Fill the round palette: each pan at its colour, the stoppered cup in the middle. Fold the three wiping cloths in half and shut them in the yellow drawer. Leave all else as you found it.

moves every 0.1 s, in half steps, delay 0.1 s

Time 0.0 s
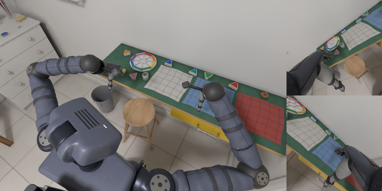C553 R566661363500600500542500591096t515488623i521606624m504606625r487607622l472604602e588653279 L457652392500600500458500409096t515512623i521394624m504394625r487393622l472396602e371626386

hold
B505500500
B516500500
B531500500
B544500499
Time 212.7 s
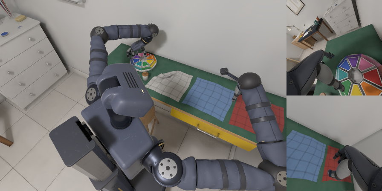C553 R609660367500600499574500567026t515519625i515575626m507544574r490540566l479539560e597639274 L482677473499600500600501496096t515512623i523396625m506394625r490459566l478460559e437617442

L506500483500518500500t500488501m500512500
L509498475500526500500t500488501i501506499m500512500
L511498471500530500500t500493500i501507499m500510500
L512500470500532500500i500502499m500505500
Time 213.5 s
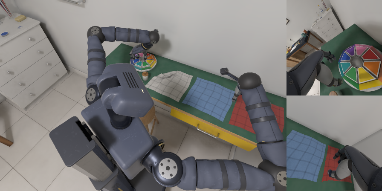C553 R609660367500600499574500567026t515519625i515575626m507544574r490540566l479539560e597639274 L486678464500600500593500462067t515495624i524412626m506414625r490459566l478460559e433616441

L513498468500532500500t500493500i500501500m500501500l501500500
L510500469500534500500t500498500i500499500m500498500r500500501l500500501
L510500469498534499500t500498500i500503500m500501500
L512500470498532499500t500501500i500500499m500499500
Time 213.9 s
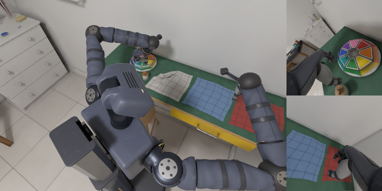C553 R609660367500600499574500567026t515519625i515575626m507544574r490540566l479539560e597639274 L489677456500600501579501438061t515491625i524415626m506416625r490460566l479461559e431614440

L512500470500532500500i500499500m500499500
L512500470500532500500i500499500
L511500467500532500500
L510500469498534499500e493494496
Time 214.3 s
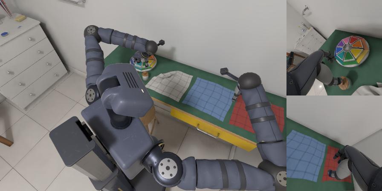C553 R609660367500600499574500567026t515519625i515575626m507544574r490540566l479539560e597639274 L492677450500600501561500421062t515492625i524414625m506415625r490460566l479461560e430614439

L512500470498534499500
L512500470500532500500
L511504471500532500500
L508512479500530500500
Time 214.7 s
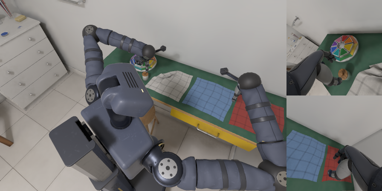C553 R609660367500600500574500567026t515519625i515575626m507544574r490540566l479539560e597639274 L494678443500600500540500408062t515492625i524415625m506415625r490460566l479461560e428613439

L505522489500528500500
L500522496498520499500
L498518499498512499500
L500508500500506500500
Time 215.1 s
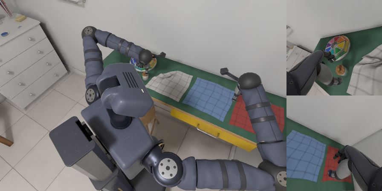C553 R609660367500600499574500567026t515519625i515575626m507544574r490540566l479539560e597639274 L496681440500600500521500402062t515492625i524415625m506415625r490460566l479461560e426616440

L500502500
hold
hold
L500508500
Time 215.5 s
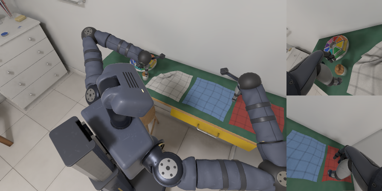C553 R609660367500600500574500567026t515519625i515575626m507544574r490540566l479539560e597639274 L496682440500600500518500402062t515492625i524415625m506415625r490460566l479461560e425616440

L500518500
L500526500
L501530503e508504503
L499530502
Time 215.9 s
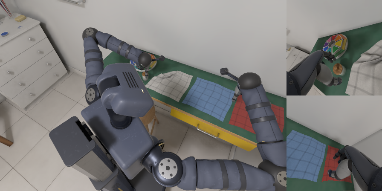C553 R609660367500600499574500567026t515519625i515575626m507544574r490540566l479539560e597639274 L496687440500600500518500402062t515492625i524415625m506415625r490460566l479461560e426618441

L500528500
L500524500
L500516500e503516507
hold
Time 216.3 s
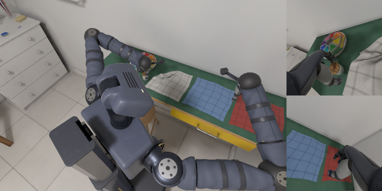C553 R609660367500600499574500567026t515519625i515575626m507544574r490540566l479539560e597639274 L496692440500600500518500402062t515492625i524415625m506415625r490460566l479461560e428619441

L500502500
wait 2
Lt500497500i500505500m500504500
Lt500496500m500505500
Li500505500m500505500
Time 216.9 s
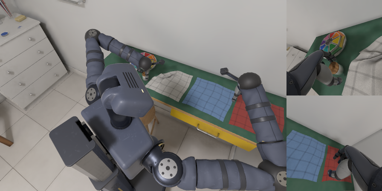C553 R609660367500600499574500567026t515519625i515575626m507544574r490540566l479539560e597639274 L496693440500600500518500402058t515490625i524418625m506417625r490460566l479461560e428621442

Lt500497500i500505500m500505500
Lt500496500i500505500m500505500
Li500505500m500505500
Lt500496500i500505500m500505500
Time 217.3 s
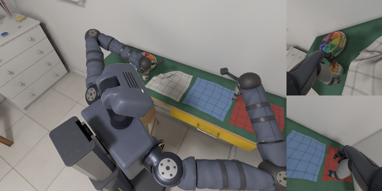C553 R609660367500600499574500567026t515519625i515575626m507544574r490540566l479539560e597639274 L496693440500600500518500402047t515486625i524424625m506424625r490460566l479461560e428621442

Lt500496500i500505500m500505500
Lt500495500i500505500m500505500
Lt500495500i500505500m500505500
Lt500495500i500505500m500505500
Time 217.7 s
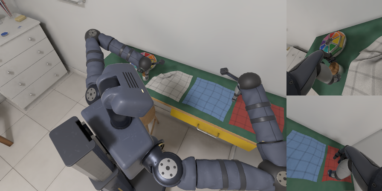C553 R609660367500600499574500567026t515519625i515575626m507544574r490540566l479539560e597639274 L496693440500600500518500402038t515482625i524429625m506429625r490460566l479461560e428621442

Lt500496499i500501499m500501499
Lt500491498i499503499m500503498r500500498l500500498
Lt501486497i499505499m500505498r500500497
Li499506499r500500497l501500497
Lt501487497i499507498m500507498r500500497
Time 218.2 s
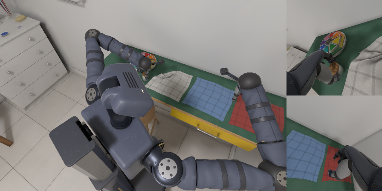C553 R609660367500600499574500567026t515519625i515575626m507544574r490540566l479539560e597639274 L496693440500600500518500402034t515479624i524430625m506430625r490460564l479461558e428621442

Lr500500497l501499498
Lr500500497l500500498
hold
L500498500i499507499r500500497l500500498
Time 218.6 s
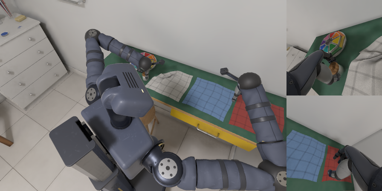C553 R609660367500600499574500567026t515519625i515575626m507544574r490540566l479539560e597639274 L496693440500600500518500402034t515479624i524431625m506430625r490460561l479460556e428621442

L500490500
L500478500r500499497l500499498
L498464499
L499452502500502500500
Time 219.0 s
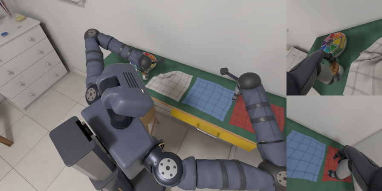C553 R609660367500600499574500567026t515519625i515575626m507544574r490540566l479539560e597639274 L496690440500600500518500402034t515479624i524431625m506430625r491459557l479460553e427620442

L498448515500506500500t500487498r499499499l500499499
L498452529500510500500
L494470546500516500500
L493488560500522500500r500498499
